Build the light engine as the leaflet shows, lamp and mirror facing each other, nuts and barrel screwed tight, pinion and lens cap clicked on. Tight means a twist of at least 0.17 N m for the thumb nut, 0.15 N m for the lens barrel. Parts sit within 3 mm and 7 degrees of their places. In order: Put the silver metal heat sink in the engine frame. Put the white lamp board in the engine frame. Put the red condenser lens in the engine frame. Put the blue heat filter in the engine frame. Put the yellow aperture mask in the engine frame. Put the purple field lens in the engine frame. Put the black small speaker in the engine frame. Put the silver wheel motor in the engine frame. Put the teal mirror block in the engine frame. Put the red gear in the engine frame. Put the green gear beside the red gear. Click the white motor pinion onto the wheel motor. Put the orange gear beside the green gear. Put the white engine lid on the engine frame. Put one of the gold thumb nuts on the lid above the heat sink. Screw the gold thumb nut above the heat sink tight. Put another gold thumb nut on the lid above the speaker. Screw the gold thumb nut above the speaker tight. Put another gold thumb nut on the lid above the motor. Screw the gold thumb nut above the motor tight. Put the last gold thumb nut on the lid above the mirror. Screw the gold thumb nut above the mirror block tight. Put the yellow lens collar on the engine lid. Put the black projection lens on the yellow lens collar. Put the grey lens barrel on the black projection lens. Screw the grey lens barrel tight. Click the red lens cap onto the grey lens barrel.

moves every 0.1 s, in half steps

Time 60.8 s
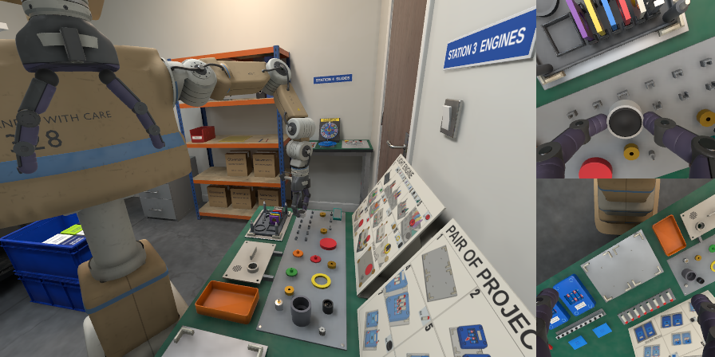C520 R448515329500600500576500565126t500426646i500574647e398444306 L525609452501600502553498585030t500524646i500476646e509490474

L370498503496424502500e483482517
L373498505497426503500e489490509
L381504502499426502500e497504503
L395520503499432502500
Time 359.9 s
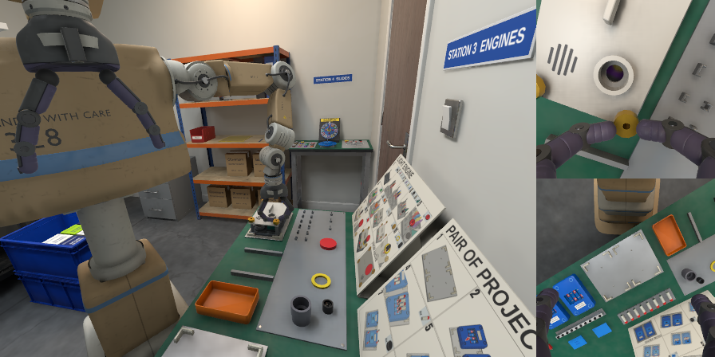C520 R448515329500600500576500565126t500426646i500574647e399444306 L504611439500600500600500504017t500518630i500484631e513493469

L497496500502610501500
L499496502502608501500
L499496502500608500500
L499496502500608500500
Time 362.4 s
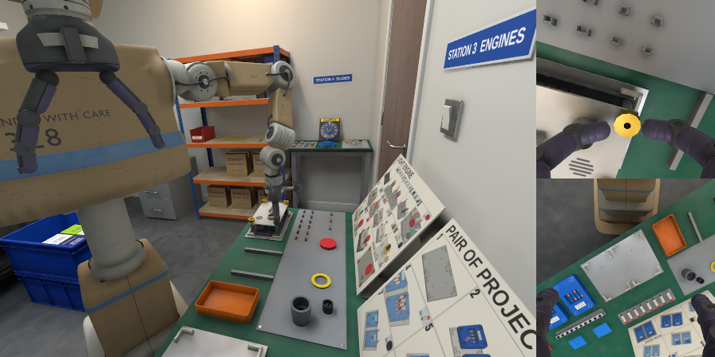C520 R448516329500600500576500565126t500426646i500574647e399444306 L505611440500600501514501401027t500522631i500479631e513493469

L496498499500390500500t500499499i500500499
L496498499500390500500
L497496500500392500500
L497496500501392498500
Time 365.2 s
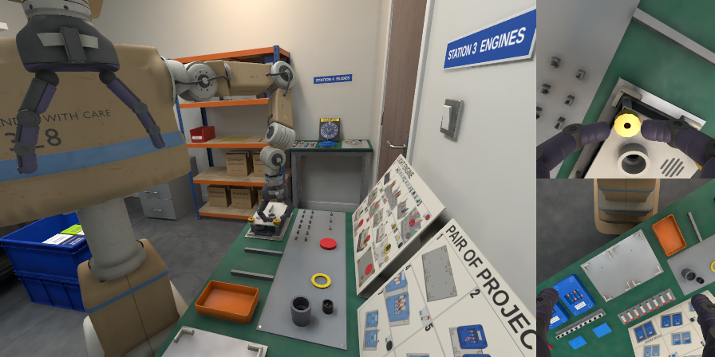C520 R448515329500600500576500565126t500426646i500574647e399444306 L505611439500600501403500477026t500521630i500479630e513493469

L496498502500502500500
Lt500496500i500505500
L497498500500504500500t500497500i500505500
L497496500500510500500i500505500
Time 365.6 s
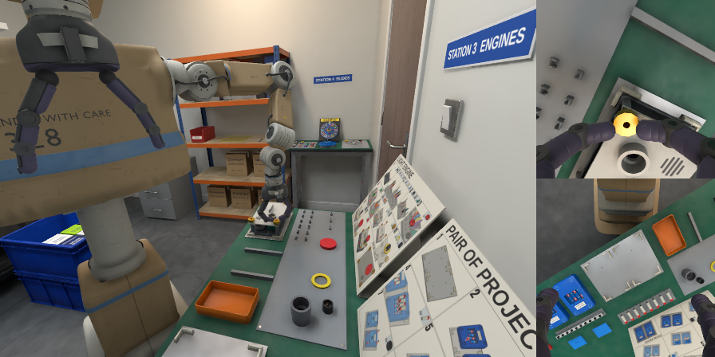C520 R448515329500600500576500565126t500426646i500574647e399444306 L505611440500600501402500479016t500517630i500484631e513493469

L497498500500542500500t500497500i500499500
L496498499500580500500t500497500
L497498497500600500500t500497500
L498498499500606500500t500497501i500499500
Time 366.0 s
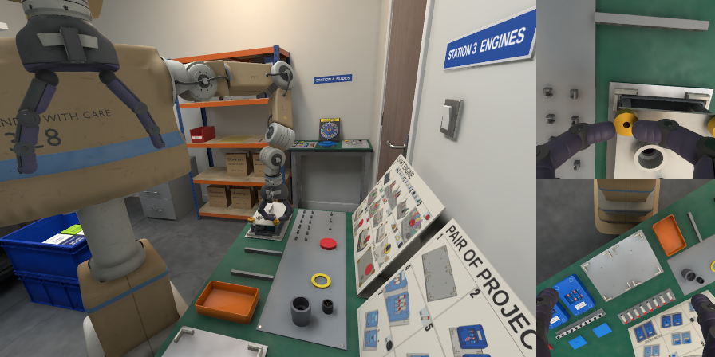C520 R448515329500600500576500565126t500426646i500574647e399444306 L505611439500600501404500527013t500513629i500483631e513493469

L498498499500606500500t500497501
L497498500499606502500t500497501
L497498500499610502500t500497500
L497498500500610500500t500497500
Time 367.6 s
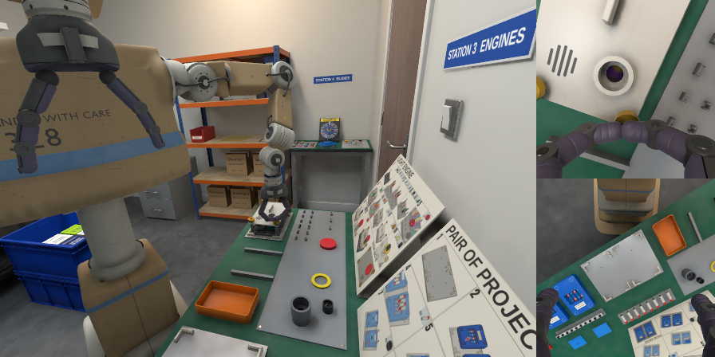C520 R448515329500600500576500565126t500426646i500574647e399444306 L504611439500600501599500513000t500504629i500491630e513493469

L497498500i500504501
L497498500500500500500i500505500
Lt500498499i500504498
Lt500494496i500508494
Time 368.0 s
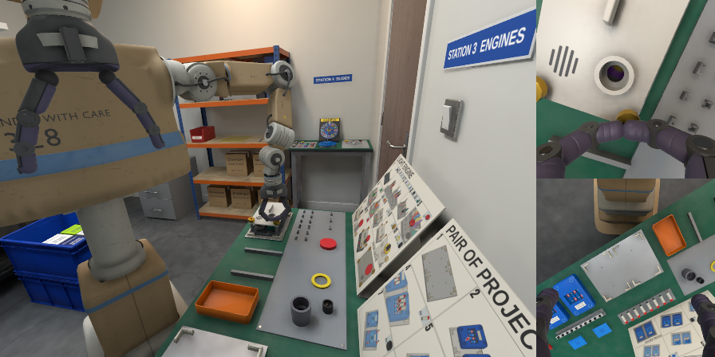C520 R448516329500600500576500565126t500426646i500574647e399444306 L504610439500600501599500512000t500505630i500492631e513493469

Lt500492495i500512492
hold
hold
Lt500496497i500508495
L497496500500496500500t500506499i500498498
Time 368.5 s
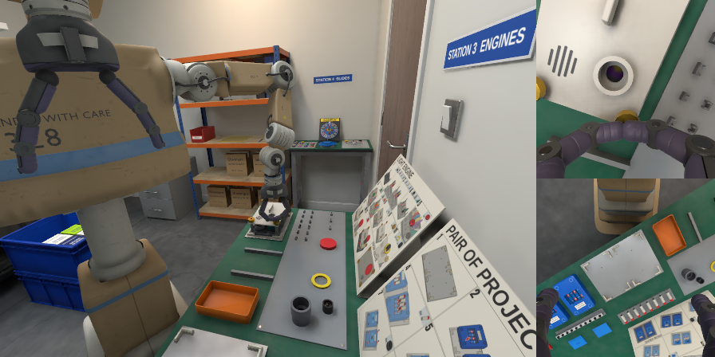C520 R448515329500600500576500565126t500426646i500574647e399444306 L504611439500600501599500512000t500504629i500492630e513493469

L498498499500474500500t500515500i500489500
L498498499500444500500t500516502i500487501
L498498499501426498500t500511501
L497498500501420498500t500507502
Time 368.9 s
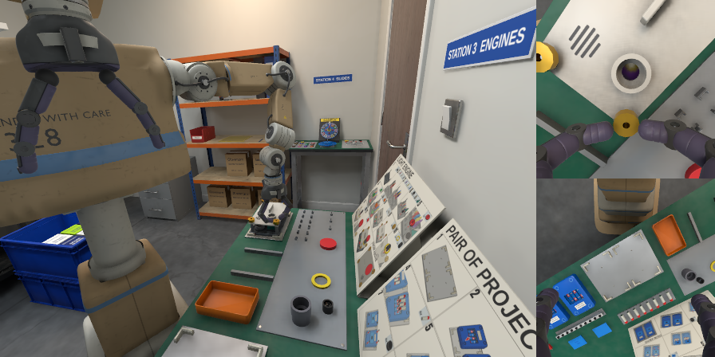C520 R448515329500600500576500565126t500426646i500574647e399444306 L505611439500600501586499551023t500520630i500481630e513493469

L497500500498418499500t500503500
L497500500498418499500i500499500
L497498500500438500500
Lt500499500
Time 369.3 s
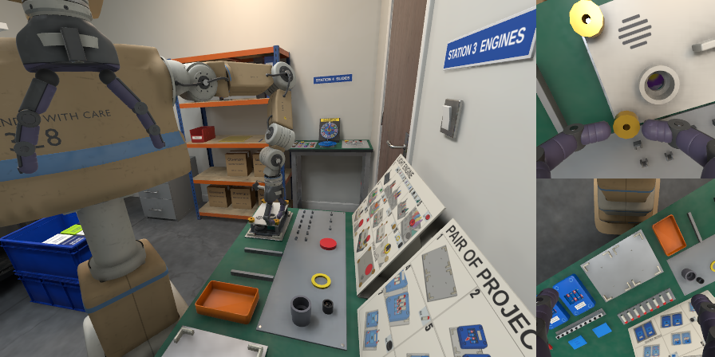C520 R448515329500600500576500565126t500426646i500574647e399444306 L505611439500600501554499584026t500522630i500479631e513494469

L498498499500494500500
hold
Lt500498500i500502500
Lt500495500i500505500
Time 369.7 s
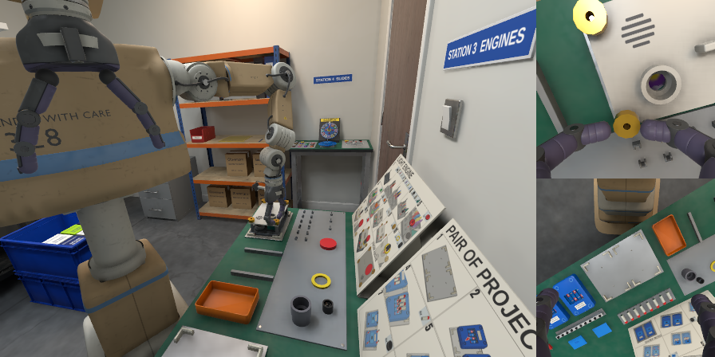C520 R448515329500600500576500565126t500426646i500574647e399444306 L505611439500600501551499586023t500520630i500480631e513494469

L497496500500502500500
L498496499500504500500t500499500i500505500
L498496499500506500500i500502499
L498498499500524500500t500498498i500505497
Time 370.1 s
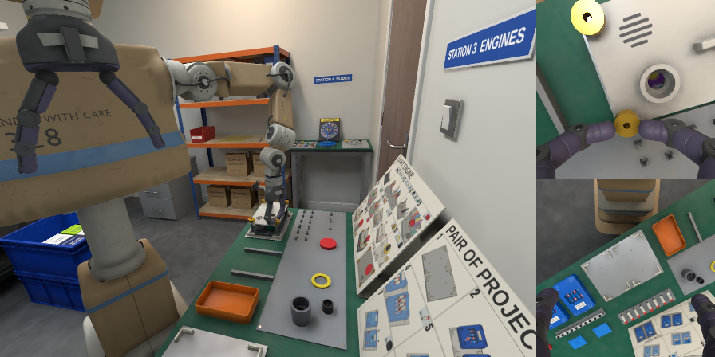C520 R448515329500600500576500565126t500426646i500574647e399444306 L505611439500600501555500584019t500519630i500484631e513494469

L497498500500548500500t500496498i500505497
L496498502500544500500i500506498
L496498502500522500500t500495498i500506498
Li500507497
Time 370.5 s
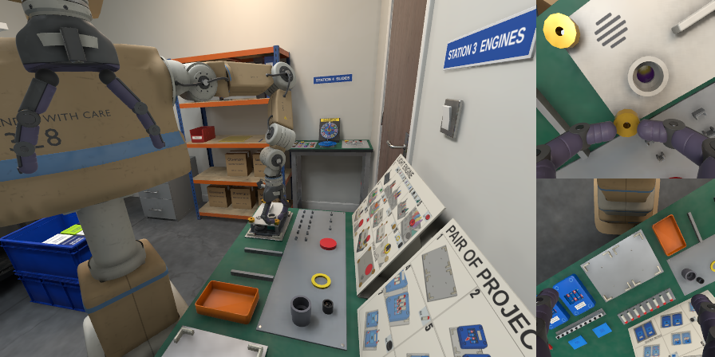C520 R448515329500600500576500565126t500426646i500574647e399444306 L505611439499600501573500568017t500518630i500484630e513494469

Lt500494497i500508496
L497498500501502498500i500509496
L497498500500524500500t500493497i500510496
L496498502500556500500
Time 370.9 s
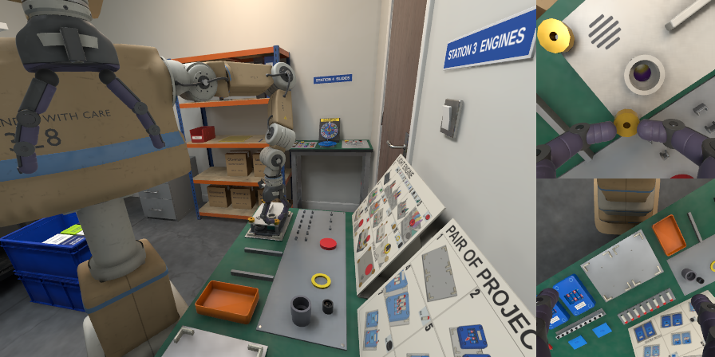C520 R448515329500600500576500565126t500426646i500574647e399444306 L505611439499600501580500559017t500518630i500484630e513494469

L497498503498576499500t500492496i500511495
L497498503500582500500i500512494
L499498502500558500500t500491495i500513493
L499498502
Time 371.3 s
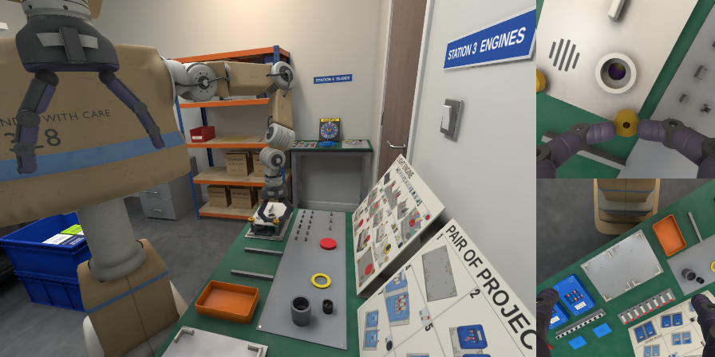C520 R448516329500600500576500565126t500426646i500574647e399444306 L505611439500600501599500516017t500518630i500484630e513494469

Lt500490494i500515492
hold
L499498502500502500500t500489494i500516491
L499498502500524500500
L499498502500556500500t500488493i500518490
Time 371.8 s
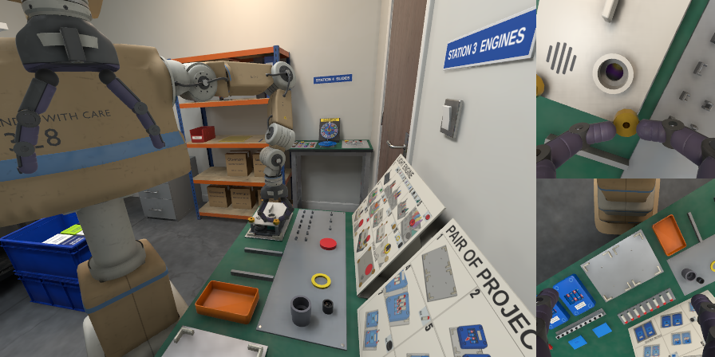C520 R448515329500600500576500565126t500426646i500574647e399444306 L505611439500600500600500509017t500518630i500484631e513494469

L499498502500576500500
L499498502500578500500i500520489
L500498503500558500500t500487492i500520488
hold
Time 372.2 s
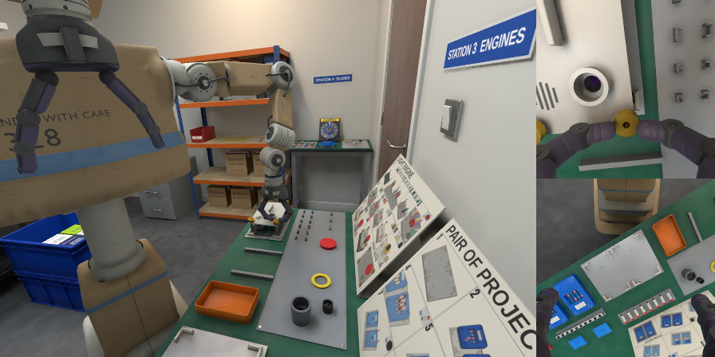C520 R448515329500600500576500565126t500426646i500574647e399444306 L504611439499600501592501460017t500518630i500484631e513494468

Lt500486492i500522487
hold
L499498502500502497500
L499498502498524499500
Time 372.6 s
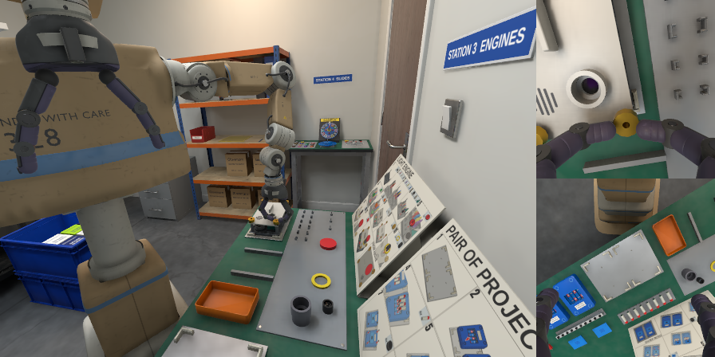C520 R448515329500600500576500565126t500426646i500574647e399444306 L505611439500600500590500456017t500517630i500484631e513493469

L500498503500554500500
L500498503500576500500
L500498503500580500500
L500498503500558500500
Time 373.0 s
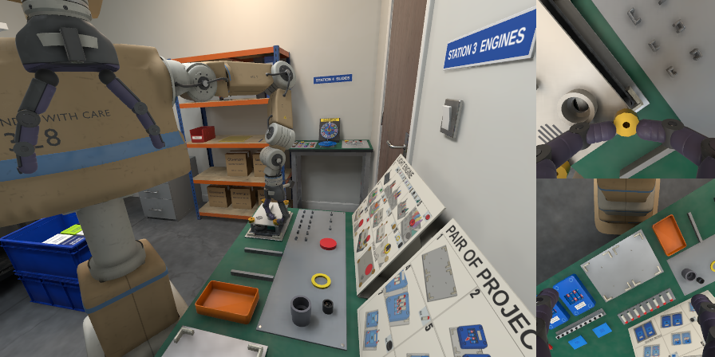C520 R448516329500600500576500565126t500426646i500574647e399444306 L504611439499600500556501417017t500517630i500484631e513493468

L500498503500528500500
hold
hold
L502498501501532498500
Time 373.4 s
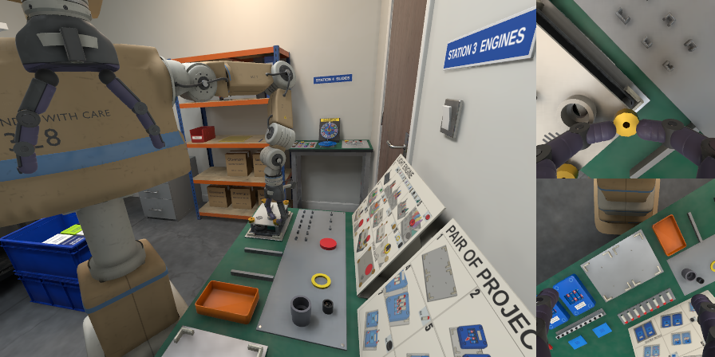C520 R448515329500600500576500565126t500426646i500574647e399444306 L504611439499600500549501413017t500517630i500484631e513493468

L502498501500566500500
L502498501500580500500
L502498501498576499500
L502498501498548499500
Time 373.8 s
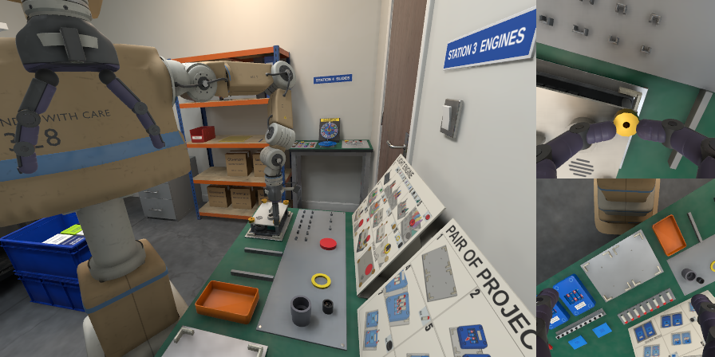C520 R448515329500600500576500565126t500426646i500574647e399444306 L505611440499600500498500400017t500518631i500484631e513493468

hold
hold
hold
L502498501500534500500
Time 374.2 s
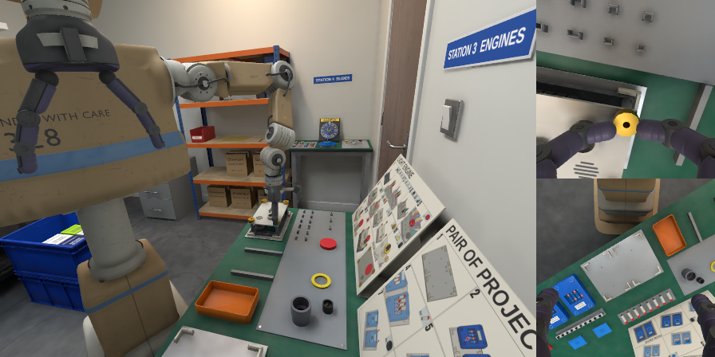C520 R448516329500600500576500565126t500426646i500574647e399444306 L505611440499600500493500400017t500518631i500484631e513493468

L503498500500566500500
L503498500500582500500
L501498498500576500500
L501498498498548499500
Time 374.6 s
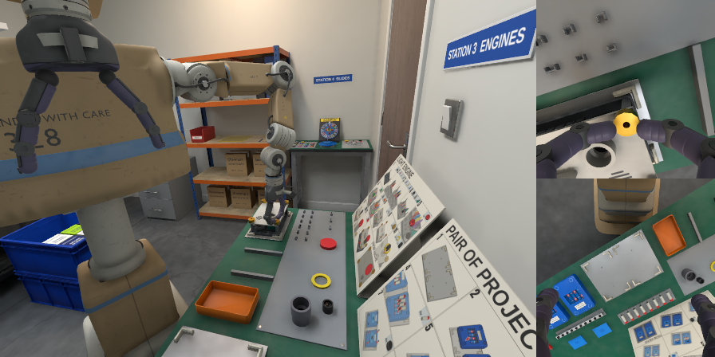C520 R448515329500600500576500565126t500426646i500574647e399444306 L505611440499600501442500418017t500518631i500484631e513493468

L501498498498518499500
hold
hold
L501498498500532500500
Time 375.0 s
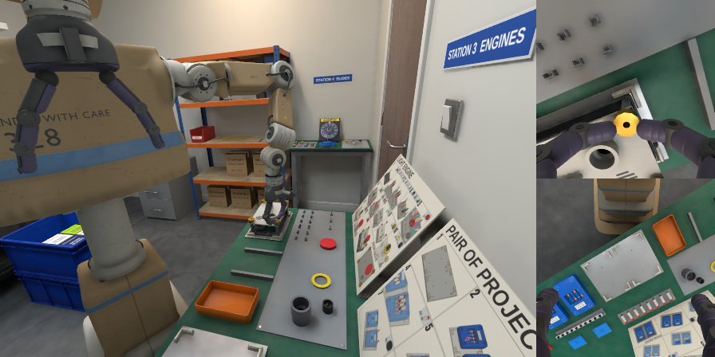C520 R448516329500600500576500565126t500426646i500574647e399444306 L505611440499600501438500422017t500518631i500484631e513493468

L501498498500560500500
L501498498500546500500
hold
hold
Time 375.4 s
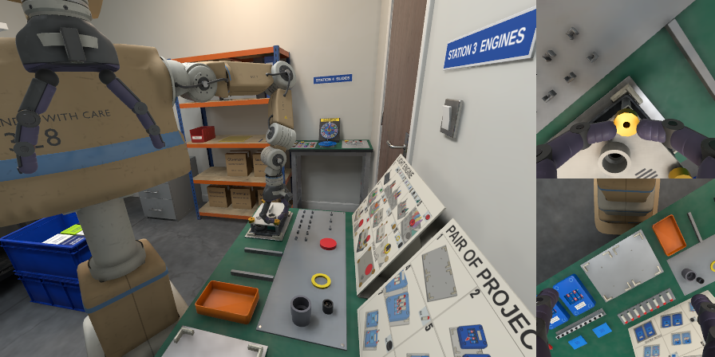C520 R448516329500600500576500565126t500426646i500574647e399444306 L505611440498600501419499441017t500518631i500484631e513493468

hold
L497498500500500500500
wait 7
L498498499t500489494i500516491
L500498497498490499500t500497498i500505498
L500498497500456497500t500501500i500499500
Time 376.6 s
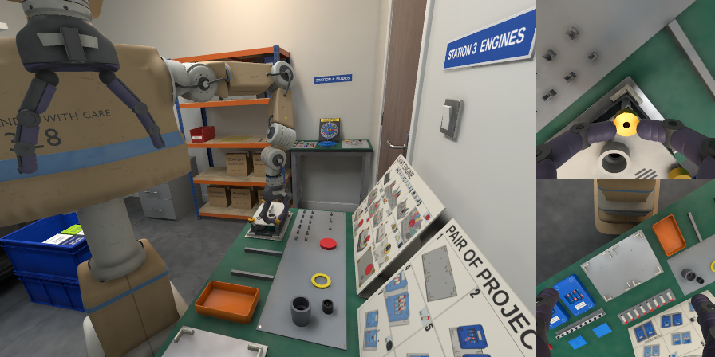C520 R448515329500600500576500565126t500426646i500574647e399444306 L505611440499600501421499439017t500518631i500484631e513493468

L498498499501418498500t500504500i500496500
L498498499501396498500t500505500i500494500
L497498500500392500500
L496498502498390499500t500501500
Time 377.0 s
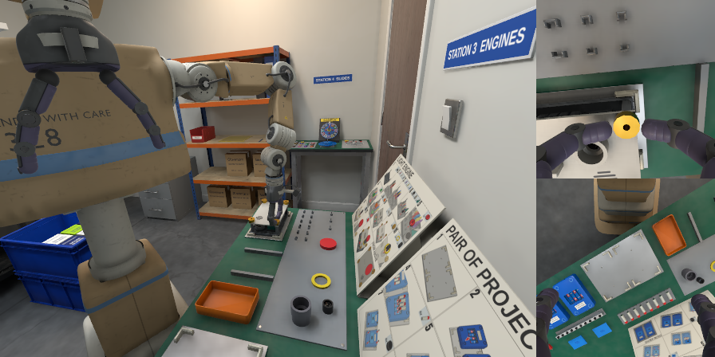C520 R448516329500600500576500565126t500426646i500574647e399444306 L505611439499600501476500403026t500522631i500480631e513493468

L496496502501392498500
L496496499501392498500
L497496497501392498500t500499499
L497498500501392498500
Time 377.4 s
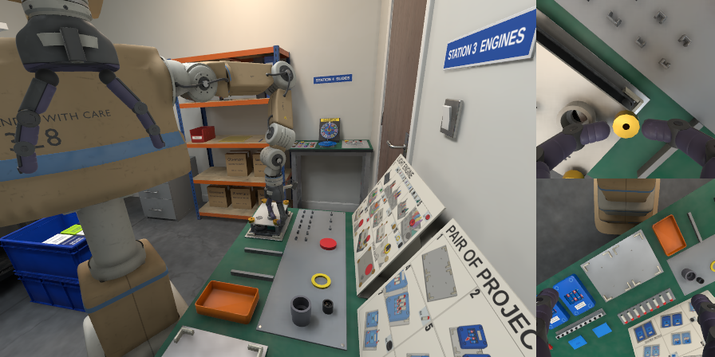C520 R448515329500600500576500565126t500426646i500574647e399444306 L505611439499600501551501414027t500522630i500479631e513493468

L497498500500392500500
L497498500498390499500
L497496500501392498500
L496496499501392498500
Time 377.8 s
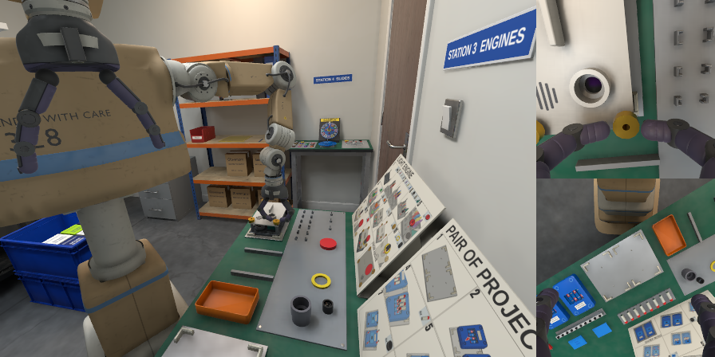C520 R448515329500600500576500565126t500426646i500574647e399444306 L505611440500600501597500476026t500522630i500479631e513493468

L497496497501392498500
L496498499500392500500
L498498499500392500500
L498498499500392500500
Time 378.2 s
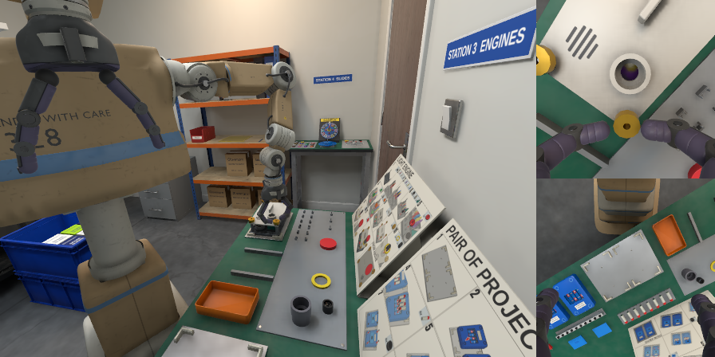C520 R448515329500600500576500565126t500426646i500574647e399444306 L505611439500600501586500551026t500522630i500479631e513494468

L498496499501398498500
L497496500501434498500
L497498500500476500500
hold
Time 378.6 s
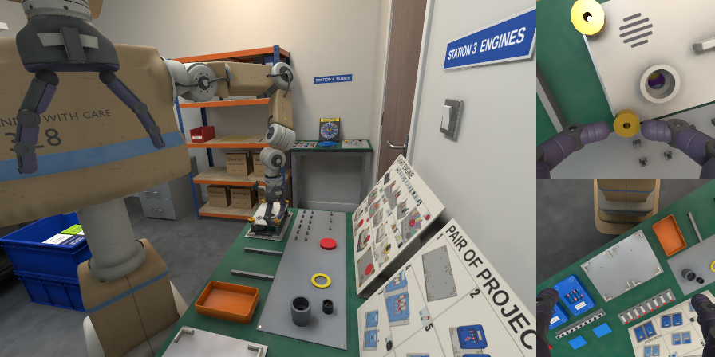C520 R448515329500600500576500565126t500426646i500574647e399444306 L505611439500600501552499585026t500522630i500479631e513494468

hold
Lt500496500i500506499
L496496502500502500500
L496496502500504500500t500496500
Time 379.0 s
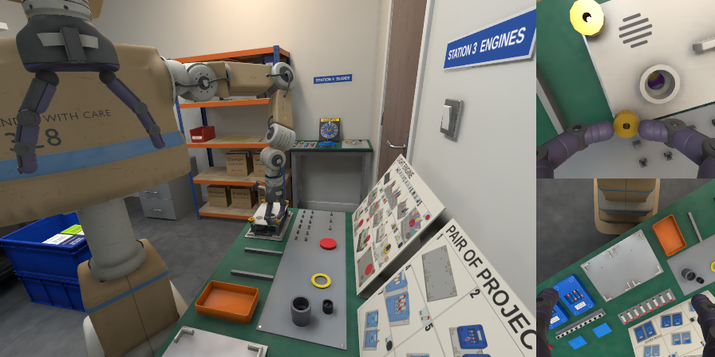C520 R448515329500600500576500565126t500426646i500574647e399444306 L505611439500600501553499585019t500519630i500483630e513494468

L497496500498508499500t500502500i500505500
L497496500498530499500t500499499i500504499
L497498500500550500500t500493496i500512494
L497498503500540500500t500488493i500518488
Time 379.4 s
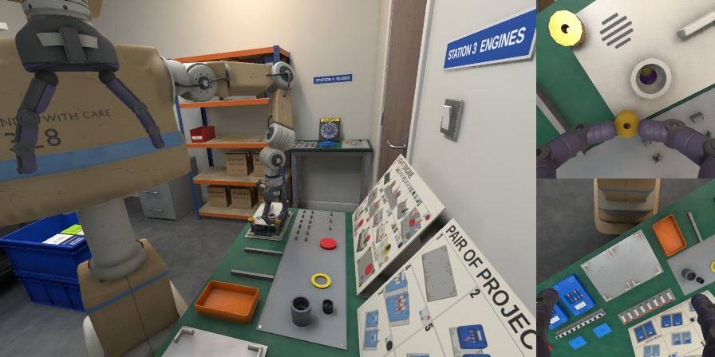C520 R448515329500600500576500565126t500426646i500574647e399444306 L505611439500600501572500570017t500519630i500485631e513494468

L499498502500516500500t500487493i500520487
Lt500486492i500522486
hold
L497498500500506500500
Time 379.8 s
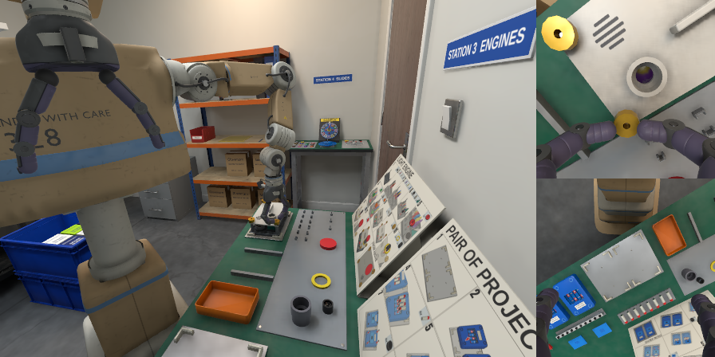C520 R448515329500600500576500565126t500426646i500574647e399444306 L505611439500600501574500567017t500518630i500484631e513494468

L497498500500532500500
L496498502500562500500
L496498502500578500500
L497498503500576500500
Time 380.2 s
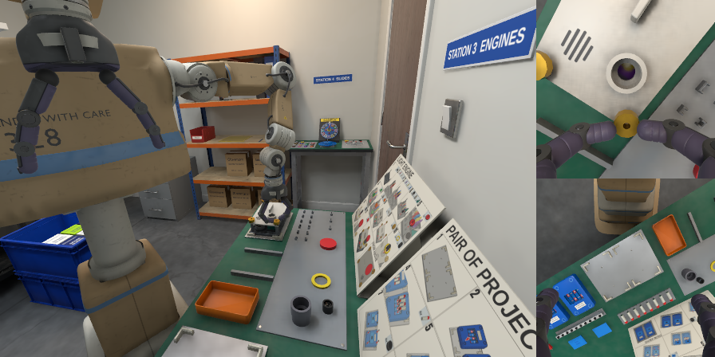C520 R448516329500600500576500565126t500426646i500574647e399444306 L505611439500600501596500530017t500518630i500484631e513494468

L499498502500550500500
L499498502500520500500
hold
hold
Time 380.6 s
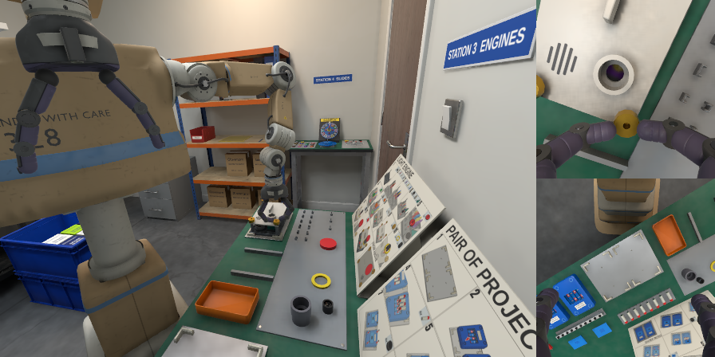C520 R448515329500600500576500565126t500426646i500574647e399444306 L505611439500600501599500514017t500518630i500484631e513494468

L499498502500532500500
L499498502500566500500
L497498503500580500500
L499498502500574500500
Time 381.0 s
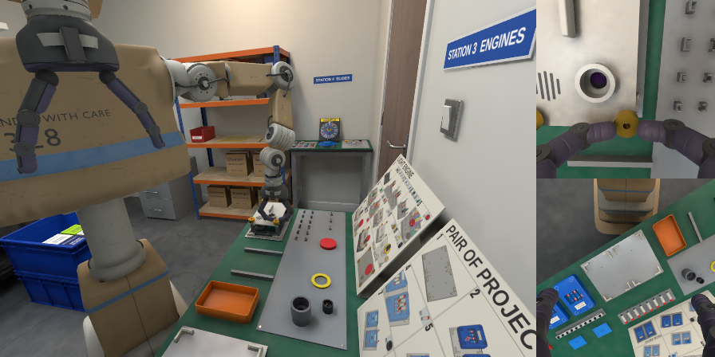C520 R448515329500600500576500565126t500426646i500574647e399444306 L505611439500600501596501471017t500518630i500484631e513494468

L499498502500550500500
hold
hold
hold
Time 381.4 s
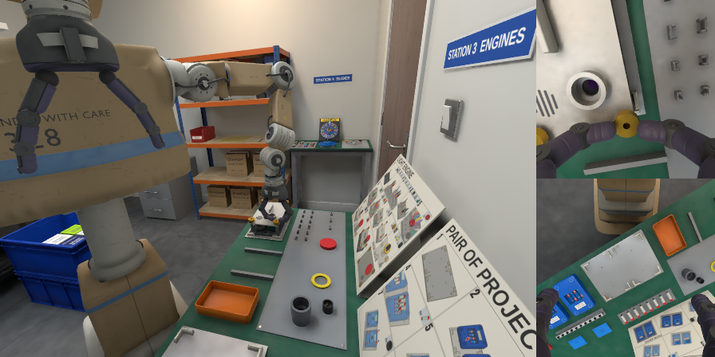C520 R448515329500600500576500565126t500426646i500574647e399444306 L505611439500600501590501457017t500518630i500484631e513494468

L499498502499532502500
L499498502499566502500
L499498502500580500500
L499496502500576500500
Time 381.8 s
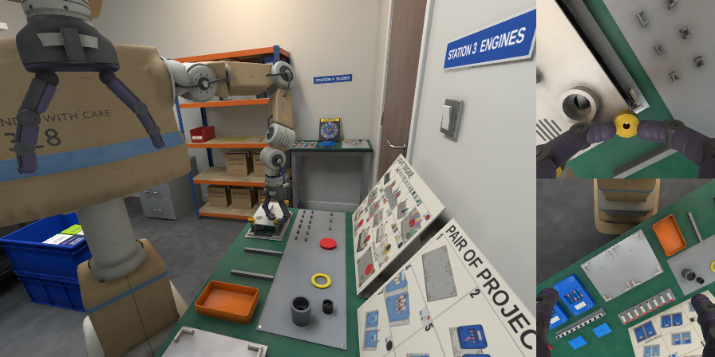C520 R448516329500600500576500565126t500426646i500574647e399444306 L505611439499600501562501422017t500518630i500484631e513493468

L499496502500550500500
hold
hold
hold
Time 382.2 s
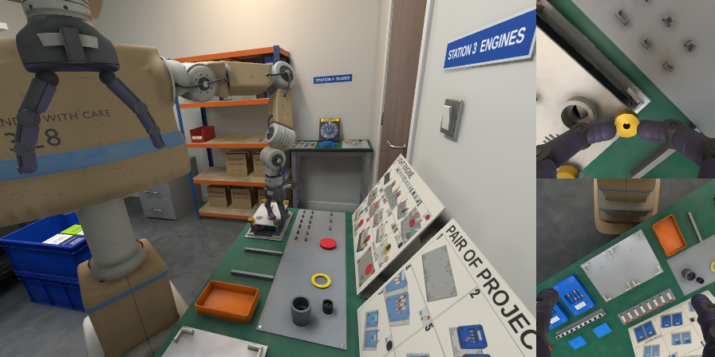C520 R448515329500600500576500565126t500426646i500574647e399444306 L505611439499600501550501414017t500518630i500484631e513493468

L499498502500532500500
L499498502500566500500
L499498502500582500500
L500498500499578502500
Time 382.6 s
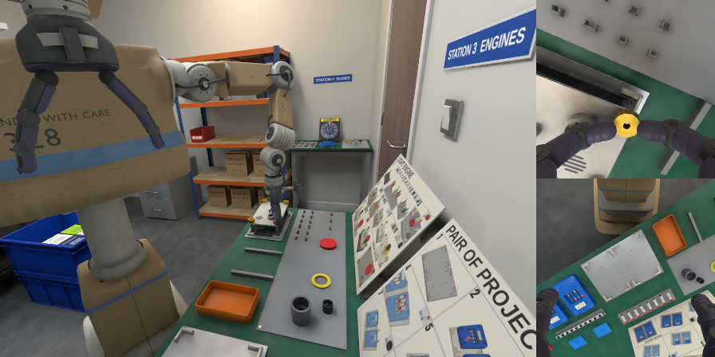C520 R448515329500600500576500565126t500426646i500574647e399444306 L505611440499600501509501400017t500518630i500484631e513493468

L500498500499550502500
hold
hold
hold
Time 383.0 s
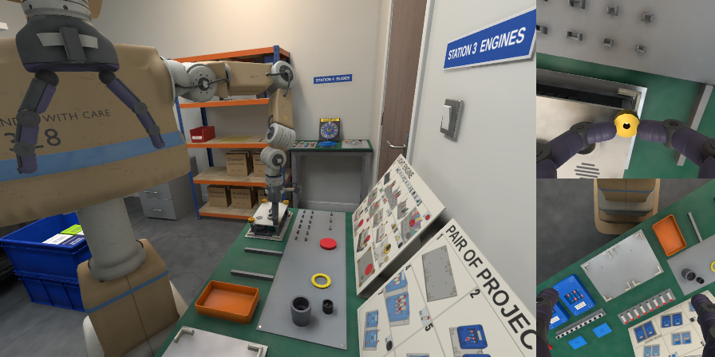C520 R448515329500600500576500565126t500426646i500574647e399444306 L505611440499600501493501400017t500518630i500484631e513493468

L500498500500532500500
L500498500500566500500
L500498500500580500500
L500498500500576500500
